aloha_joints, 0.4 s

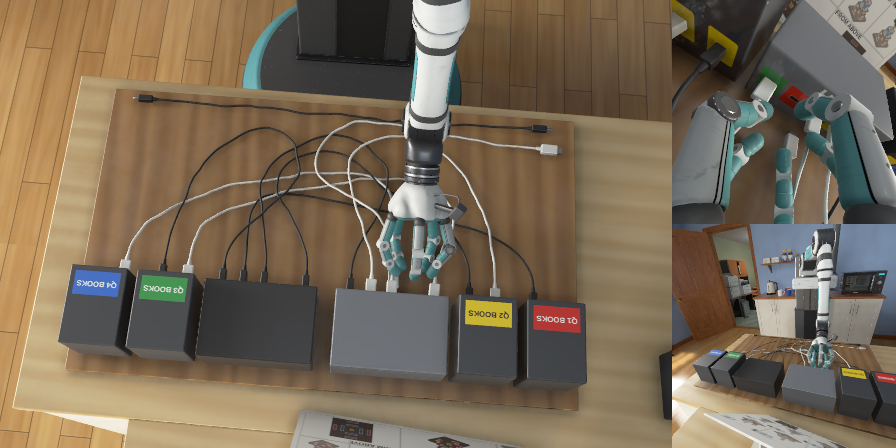R joints -18 74 99 20 -52 105, 697 141 60, 86 0 -51, -16 -95 -27, 46, tips 0 -31 146, 29 -10 146, 18 25 147, -18 25 146, -29 -9 146. Torso joints 852. Base. Camera 1075 31 1412, -31 -2 -95, -7 100 0
[-0.321, 1.284, 1.722, 0.350, -0.912, 1.835, 0.29, 0.000, -0.031, 0.146, 0.029, -0.010, 0.146, 0.018, 0.025, 0.147, -0.018, 0.025, 0.146, -0.029, -0.009, 0.146, 0.852, 0.000, 0.000, 0.000]

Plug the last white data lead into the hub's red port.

[-0.320, 1.164, 1.883, 0.344, -0.831, 1.848, 0.21, 0.000, -0.024, 0.145, 0.021, -0.007, 0.144, 0.013, 0.018, 0.145, -0.013, 0.019, 0.144, -0.022, -0.007, 0.144, 0.852, 0.000, 0.000, 0.000]
